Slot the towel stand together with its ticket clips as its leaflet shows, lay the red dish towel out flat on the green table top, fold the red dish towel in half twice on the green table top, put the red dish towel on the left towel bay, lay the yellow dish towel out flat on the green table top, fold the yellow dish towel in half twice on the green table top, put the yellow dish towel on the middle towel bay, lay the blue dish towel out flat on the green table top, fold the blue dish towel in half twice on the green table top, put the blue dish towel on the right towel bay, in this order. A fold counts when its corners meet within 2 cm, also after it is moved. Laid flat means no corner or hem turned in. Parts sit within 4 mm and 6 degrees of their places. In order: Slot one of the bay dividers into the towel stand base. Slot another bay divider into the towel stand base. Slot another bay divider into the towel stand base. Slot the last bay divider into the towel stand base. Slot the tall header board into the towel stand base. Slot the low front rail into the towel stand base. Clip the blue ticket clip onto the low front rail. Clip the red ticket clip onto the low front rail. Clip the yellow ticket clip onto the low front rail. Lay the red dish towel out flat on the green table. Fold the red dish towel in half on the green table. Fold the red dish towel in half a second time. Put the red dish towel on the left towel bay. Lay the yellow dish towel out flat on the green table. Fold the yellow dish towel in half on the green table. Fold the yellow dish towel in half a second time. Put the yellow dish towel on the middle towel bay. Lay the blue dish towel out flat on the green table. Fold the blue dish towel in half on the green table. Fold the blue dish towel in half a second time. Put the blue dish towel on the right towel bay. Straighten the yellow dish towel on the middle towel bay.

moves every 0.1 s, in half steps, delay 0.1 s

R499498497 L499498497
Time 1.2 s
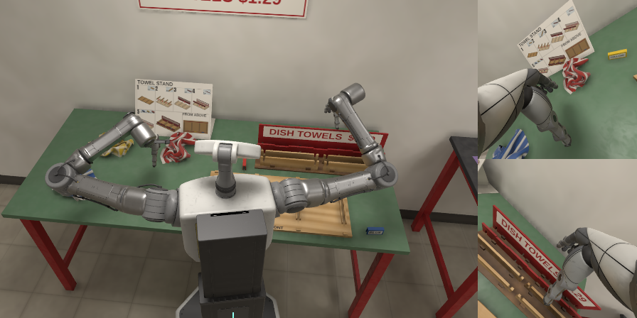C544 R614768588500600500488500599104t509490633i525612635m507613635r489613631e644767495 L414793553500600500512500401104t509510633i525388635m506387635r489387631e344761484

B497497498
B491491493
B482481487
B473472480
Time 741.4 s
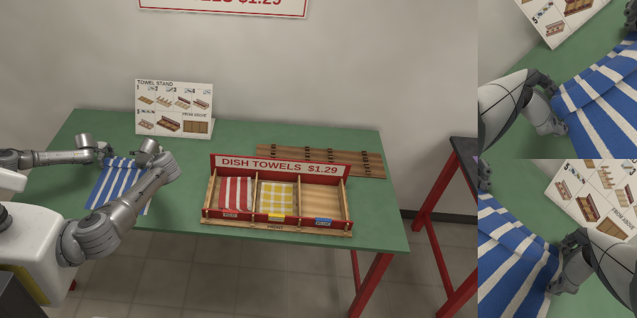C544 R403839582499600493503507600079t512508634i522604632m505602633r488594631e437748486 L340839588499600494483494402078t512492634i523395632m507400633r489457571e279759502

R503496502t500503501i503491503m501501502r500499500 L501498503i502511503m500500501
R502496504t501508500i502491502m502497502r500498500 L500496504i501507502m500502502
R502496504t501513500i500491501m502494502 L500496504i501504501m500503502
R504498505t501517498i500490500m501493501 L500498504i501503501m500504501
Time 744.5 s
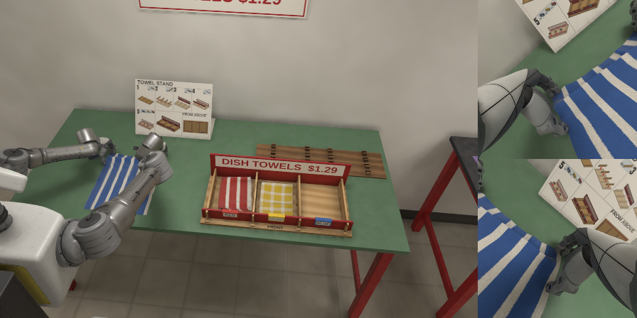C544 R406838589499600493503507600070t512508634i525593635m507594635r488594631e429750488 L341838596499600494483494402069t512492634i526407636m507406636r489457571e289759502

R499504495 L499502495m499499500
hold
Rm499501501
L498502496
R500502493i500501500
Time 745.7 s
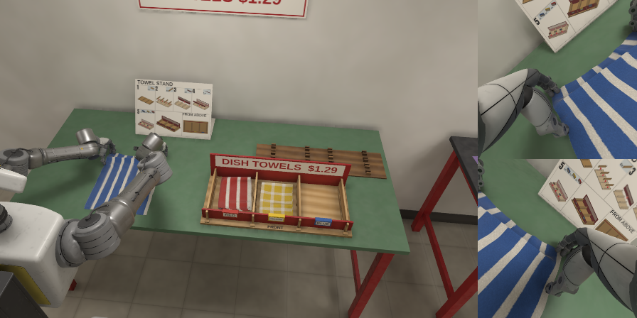C544 R406838590499600494503506600076t511505634i525598636m506596635r488598632e428751488 L341838596500600494483494402076t511495634i525403635m506404635r489457571e289759502

R506504497i500506500m500516499 L497504501i500488499m501487501
R506506497i500501500m500513499 L497504501i500495500m501488500
R506506497i500498500 L498504499i500503501m500491500
R507504495m500504500 L498504499i500505501m500493500
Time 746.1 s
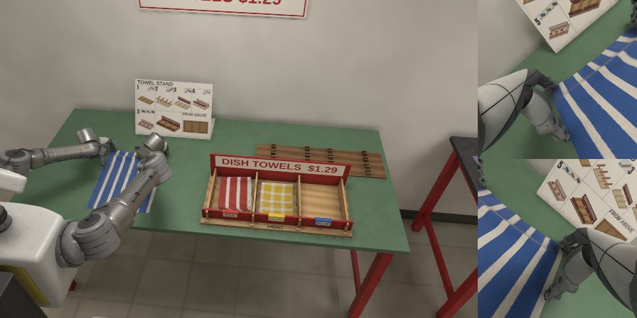C544 R408838590499600494503506600097t510496634i525607635m507611634r488606632e428751488 L340838597499600495483495402096t510504634i525389635m507394635r489457571e291759502

R507504495m500502501 L500504500
Rm500500501 L500504500
R503504495i500499500m499498501 L498504499m499497501
R503504495m499497501 L498502499i501501500m499498501
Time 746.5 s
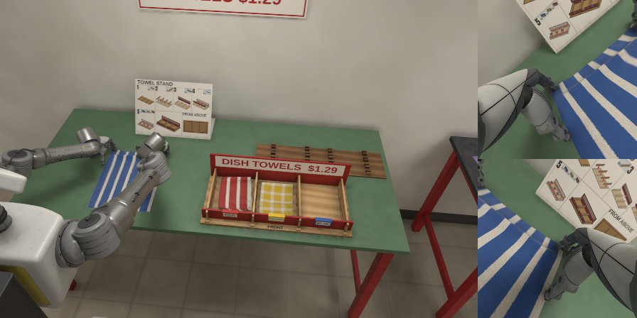C544 R408838591499600495502505600097t510496634i525606635m507612635r488606632e427752488 L341838598500600495483495402095t510504634i525393635m507391635r489457571e293759502

R503504495m499497501
Ri500501500m499496501 L498504496i500501500m499499500
Rm498496501 Lm500499500
Rm498495501 Lm499500500
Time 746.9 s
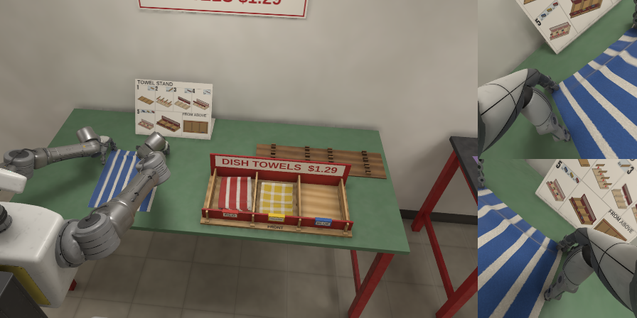C544 R409838591499600495502505600096t510496634i525606635m507610635r488606632e427752488 L341838599500600495483495402094t510504634i526395635m507392635r489457571e295759502

hold
Ri500499500m499497501r501499500 Lm499500501
R501502489t501503500i500495500m500495500r501496500 L498500492
R501498489t501507500i500492500m500492500r500493500 L499496490m500501501
R501490489t502509500i500490500m500489500r500490500 L497490489
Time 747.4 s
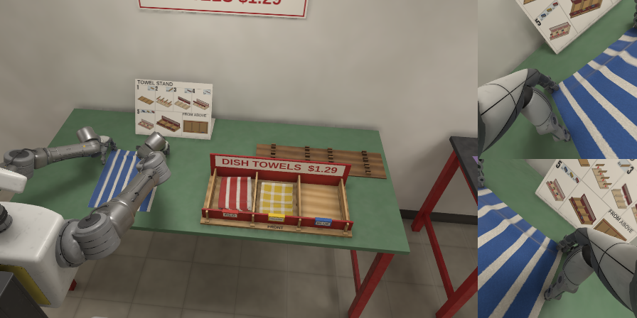C544 R409838591499600495502505600091t510498634i525603635m506607635r489604632e427752488 L341838599499600495483495402094t510504634i525395635m506392635r489457571e295759502

R498480487t501509500i500495500m500488500r500496500 L498480487m500502501
R497470482t501503500i500495500m500495500r500495500 L498470483
R493462475498502499500t501503500m500496500 L499462474m500501500
R492458461t500504500i500496500m500499500r500494500 L499460462498498499500
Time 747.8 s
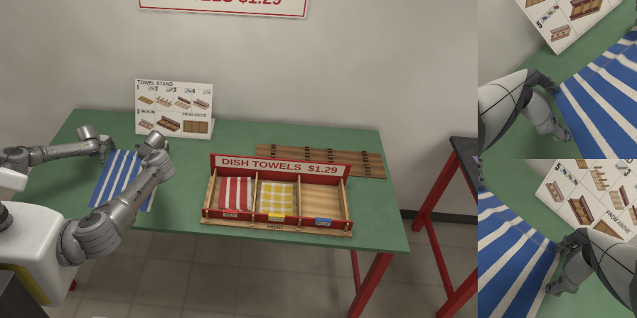C544 R408835589499600493503507600073t511506634i525595635m506595635r489596632e432748488 L341834597499600494483494402093t510504634i525395635m506394636r489457571e289757503

R489458447500502500500t500499500i500499500r500499500 L499458449
R487460435500502500500t500499500 L501462434497498501500
R485466425497502501500t500499500i500501500m500499500e556464479 L501466422e444480500
R485476413497504501500t500501500e553470475 L501476413497498501500
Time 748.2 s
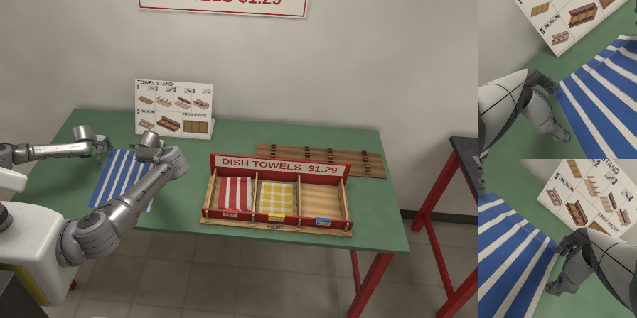C544 R407827580500600494505506600070t511507634i525593635m506594635r489594632e445739484 L341827587499600494485494401093t510504634i525395635m507394636r489457571e275753503

R484486408496504500500e547480474 L502484409
R483492405e543486474 L503490403496498500500
R482494402495502501500 L502492400
R483496401495504501500 L503496398495498501500
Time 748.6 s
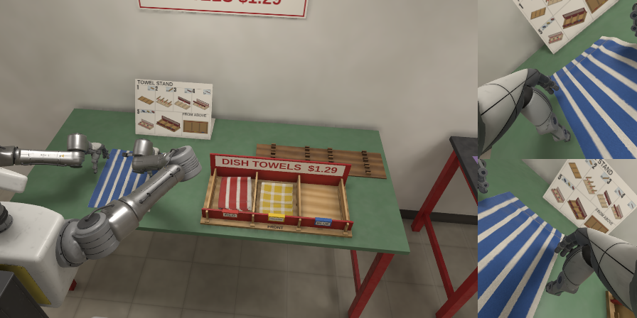C544 R404823561500600493507507600070t512508634i525593635m506594635r489594631e457734478 L342823569499600493486493401093t510504634i525395635m507394636r489457571e263750501

R482494402495504501500 L502496400495498501500
R482496402e526494478 L502496400493500500500e479504493
R482496402496502500500 L501496402495500501500e485504494
R484498408494504499500 L502496404495498501500e488508493
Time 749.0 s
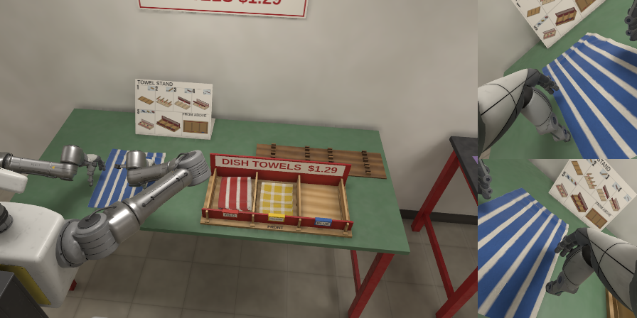C544 R400822538499600491510509599070t512508634i525593635m506594635r489594631e466733472 L343821545499600490488490401093t510504634i525395635m507394636r489457571e256752498

R485500413 L502500409e491514492
R486508423496502500500 L501508418e495518493
R489514434 L500514428e497518494
R492516445 L500516440
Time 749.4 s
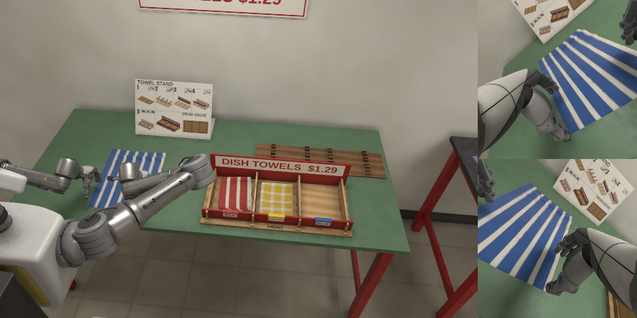C544 R397822521499599489512511599070t512508634i525593635m506594635r489594631e470733468 L344822526499599489489489401093t510504634i525395635m507394636r489457571e253755497

R493516452 L498516451
R494512467 L498512464
R497508477 L499508474
R498504487 L499504486
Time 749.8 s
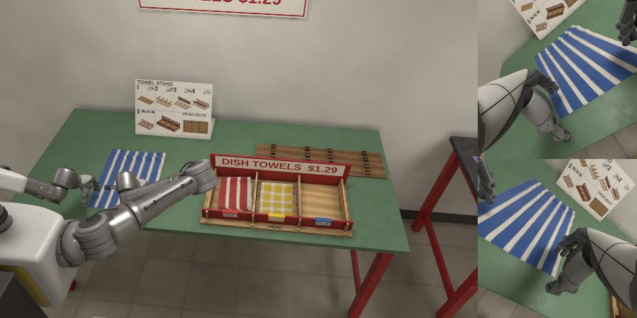C544 R396825512499599488512512599070t512508634i525593635m506594635r489594631e472737466 L343825517499599489489489401093t510504634i525395635m507394636r489457571e252759495

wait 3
L498498499
hold
L499500502
hold
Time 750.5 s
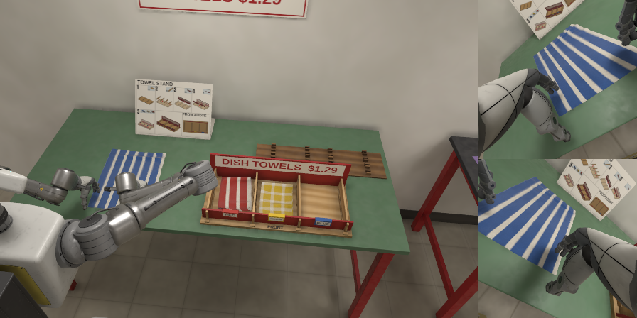C544 R396826511499599488512512599070t512508634i525593635m506594635r489594631e472738465 L343825516499599488489488401093t510504634i525395635m507394636r489457571e252760495

hold
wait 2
Lt500501500i500498500m500499500r500501503
Lt499503500i500496500m500497500r499501520
Lt499505500i500494500m500495500r498478550
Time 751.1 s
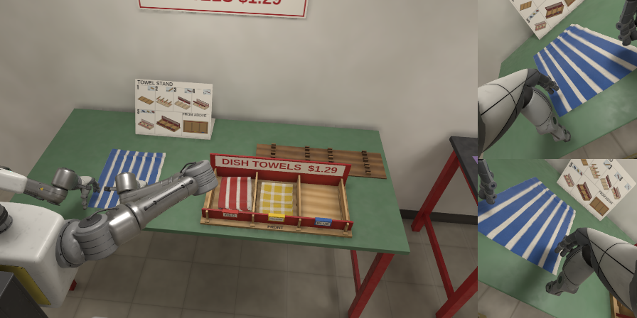C544 R396826511499599488512512599070t512508634i525593635m506594635r489594631e472738465 L343826517499599488489488401093t510504634i525394635m507394636r489457572e252760495

Lt499505499i499495499m500494499r498449556
Lr500436539
Lr501449512
Lr501477500
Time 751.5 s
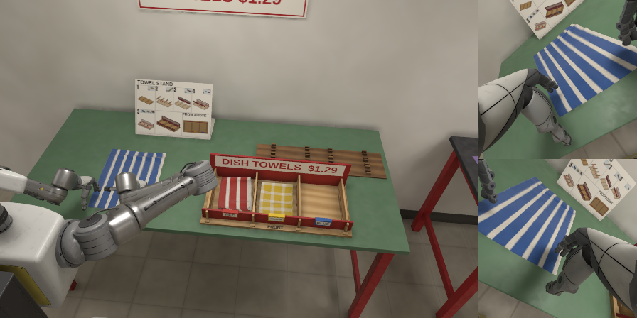C544 R396826511499599488512512599070t512508634i525593635m506594635r489594631e472738465 L343826517499599488489488401104t509510633i525388635m507388635r487414632e252760495

Lr501489498
Lt501495501i500506501m500504500r500500499
R498502499 L499500497t501491501i500510501m500507500r500505499
R497506498 L499504497t502489501i500512501m500510501r500509499
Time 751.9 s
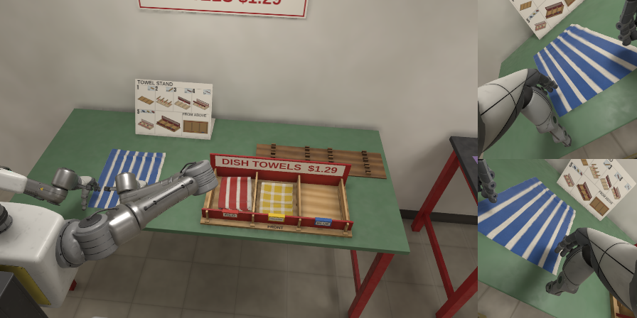C544 R396826511499599488512512599070t512508634i525593635m506594635r489594631e472738465 L343826517499599488489488401104t509509633i525389635m507388635r489389632e252760495

R498510496 L499510497t502489500i500511500m500511500r500510500
R498512496502500501500 L499514497t502490500i500504500m500511500r500510500
R497516498 L500516496t501497500i500504500m500505500r500505500
R498516499 L500516496502500501500t501497500i500504500m500504500r500504500
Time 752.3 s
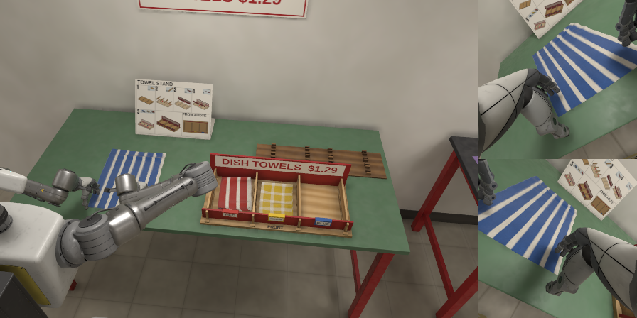C544 R396828511499599488512512599070t512508634i525593635m506594635r489594631e472740465 L343828517499599488489488401077t511495634i524403636m507401635r489401632e252761494

R498516499 L500516496t500496500i500503500m500501500r500503500
R497516498503500499500 L500516496t500501500i501500500r500501500
R497514498 L499514497501500498500t500499500i500501500m500502500r500501500
R497512498 L499512497t500491500i500506500m500503500
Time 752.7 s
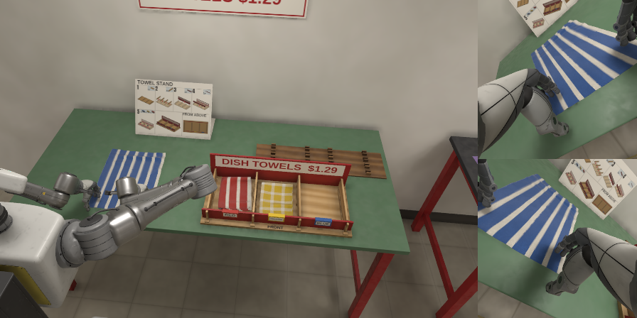C544 R395832511499599489512511599070t512508634i525593635m506594635r489594631e471743465 L344832516498599489489489401071t512492634i525405636m507404635r489405631e253764493

R498512496 L499512497t500501500i500500499m500501500e503502499
R499512497 L499512497t500501500i500499500m500501500
R499510497 L499510497
R499510497 L499510497
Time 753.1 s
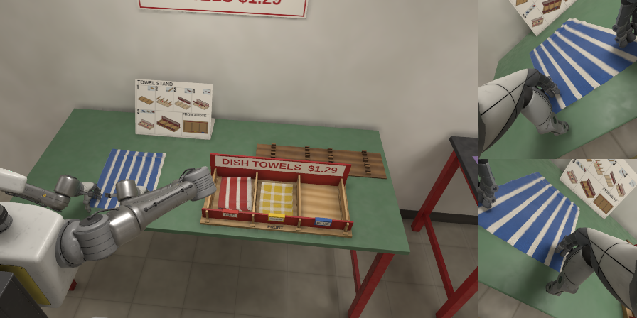C544 R395835511499599490512510599070t512508634i525593635m506594635r489594631e470745465 L344834516499599489489489401068t512491634i525407635m506406635r489405631e253765493

R499508497 L498508499i500501500
R498506499 L498506499
R498504499e494500506 L499504497
Re497496505 L499502497
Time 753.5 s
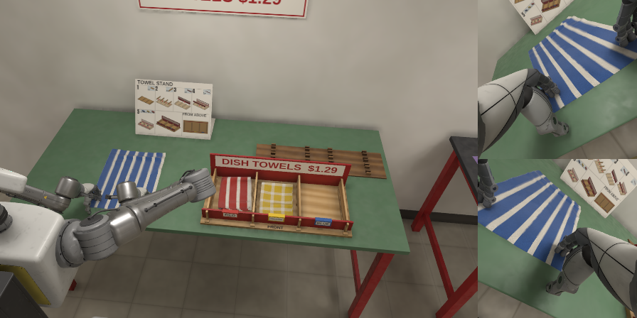C544 R395837511499599490512510599070t512508634i525593635m506594635r489594631e470747465 L344837516499599489489489401069t512492634i525406635m506407635r489405631e253766492

R499500497
hold
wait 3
R498500499 L499500497
R499502497 L499502497
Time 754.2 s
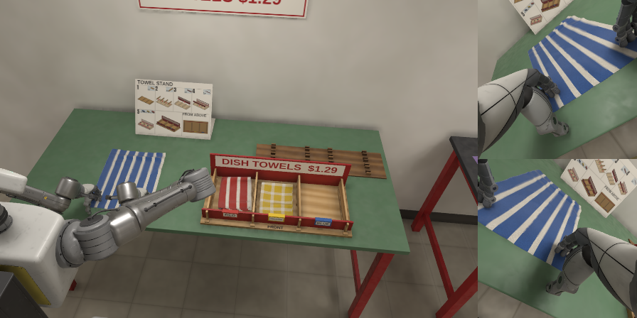C544 R395837511499599490512510599070t512508634i525593635m506594635r489594631e470747466 L344837516499599489489489401069t512492634i525407635m506407635r489405631e253767492

R499502497
R499502497
R499502497
R499504497 L501500498
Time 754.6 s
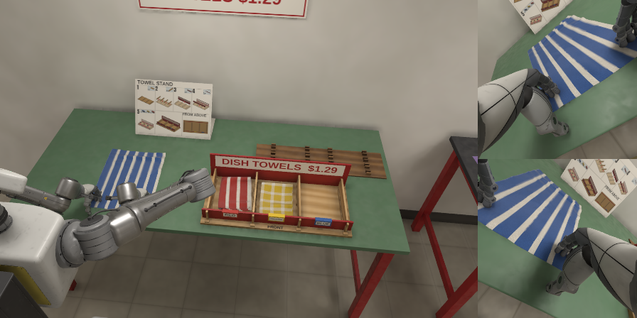C544 R395838511499599490512510599070t512508634i525593635m506594635r489594631e470747466 L344838516499599489489489401069t512492634i525407635m506407635r489405631e253767492

hold
L498500499
Rm501500501
hold
Ri501501500 L499500497
R497502494 L499500495
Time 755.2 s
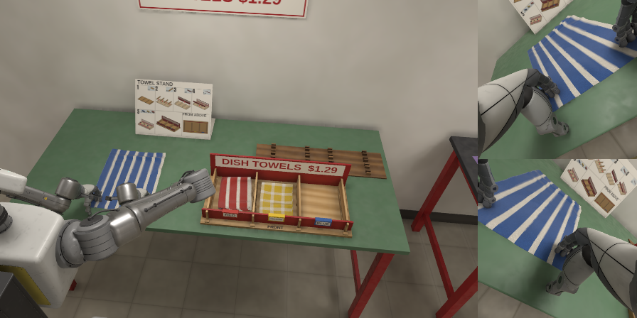C544 R395838511499600491512510599069t512508634i525593635m506593635r489594631e470748465 L344838516499599489488489401069t512492634i525407635m506407635r489405631e253767492

R495502488m500501501 L496502491
R494502483i500501500 L493502484
R492502477 L491500479
R491502472i499500500 L491500476
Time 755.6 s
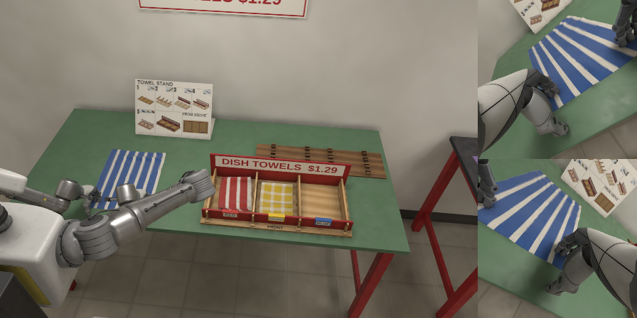C544 R395838510499600491512509599070t512508634i525594635m507594636r489594631e470748465 L343838515499599490489490401069t512492634i525406635m507406635r489405631e253768491

R490502469m500499500 L489500475
R490502469 L490500473
R491502472 L490500473m500500501
R491502472 L489500475
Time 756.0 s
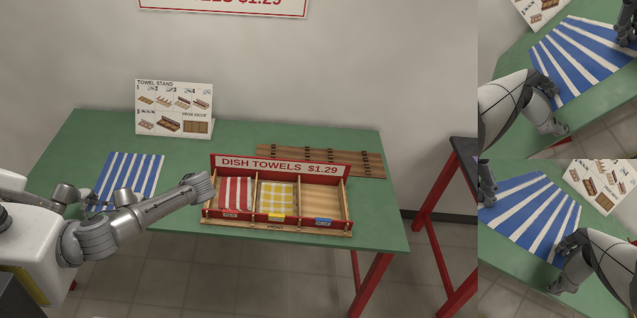C544 R393838504499600491512509599070t512508634i525594635m507594636r489594631e470750464 L341838509499599490489490401069t512492634i525406635m507406635r489405631e251769490

R491500472 L491500476
R492502474 L492502477
R492502477m500499500 L493502480m500501500
R496502484 L495500485
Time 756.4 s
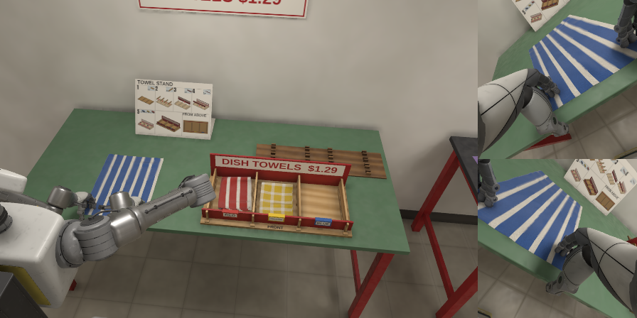C544 R391838499499600490512510599070t512508634i524594635m507594635r489594631e470753463 L340838505499599490489490401069t512492634i525407635m507405636r489405631e249771488

R497502489 L497500489
hold
Rm500499500
Lm500501500
